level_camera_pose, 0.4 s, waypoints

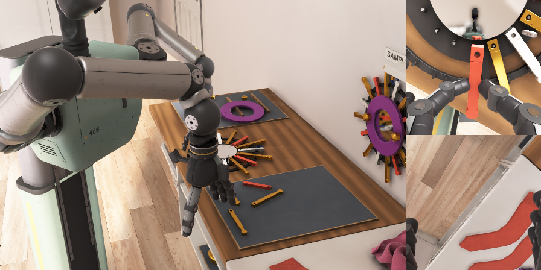R -20 670 993, 0 100 0, 56 0 83, 126, tips 0 -75 145, 23 74 147, 0 74 147, -23 74 147. L -33 880 1689, -1 100 1, 75 1 -66, 7, tips 0 14 144, 23 -78 145, 0 -11 146, -23 -78 145. Base. Camera 939, -2 43 90, 100 4 0
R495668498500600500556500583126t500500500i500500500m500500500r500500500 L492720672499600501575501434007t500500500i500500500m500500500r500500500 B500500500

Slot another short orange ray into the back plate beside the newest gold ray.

L491725673499600501575501434000t500489495i500499500m500518492
